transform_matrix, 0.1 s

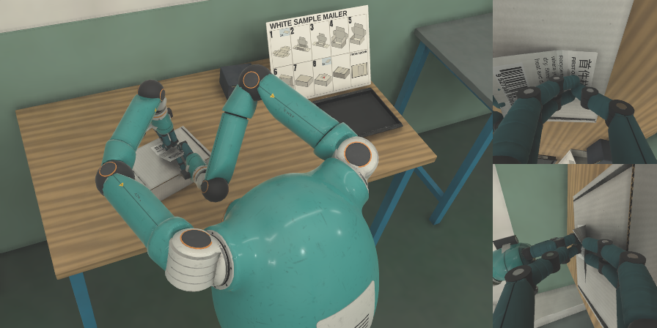R 491 -26 927, 93 -17 -34, -35 -2 -94, 18, tips 0 -16 145, 12 17 147, -12 20 147. L 573 -25 896, 1 -20 -98, 100 4 0, 0, tips 0 4 144, 12 -2 144, -12 -6 146. Base. Camera -416 582 2123, 48 -46 -75, -61 -78 10
right matrix: -0.150 -0.348 0.925 0.491 -0.986 -0.016 -0.166 -0.026 0.072 -0.937 -0.341 0.927; gripper: 0.018; thumb: 0.000 -0.016 0.145; index: 0.012 0.017 0.147; middle: -0.012 0.020 0.147
left matrix: -0.034 0.999 0.011 0.573 0.979 0.035 -0.201 -0.025 -0.201 0.004 -0.980 0.896; gripper: 0.000; thumb: 0.000 0.004 0.144; index: 0.012 -0.002 0.144; middle: -0.012 -0.006 0.146
base: 0.000 0.000 0.000

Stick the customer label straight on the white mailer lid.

right matrix: -0.149 -0.352 0.924 0.478 -0.986 -0.016 -0.166 -0.028 0.073 -0.936 -0.344 0.927; thumb: 0.000 -0.017 0.145; index: 0.012 0.016 0.147; middle: -0.012 0.020 0.146
left matrix: -0.035 0.999 0.008 0.574 0.979 0.036 -0.203 -0.024 -0.203 0.001 -0.979 0.889; thumb: 0.000 -0.013 0.134; index: 0.012 0.009 0.139; middle: -0.012 0.007 0.140
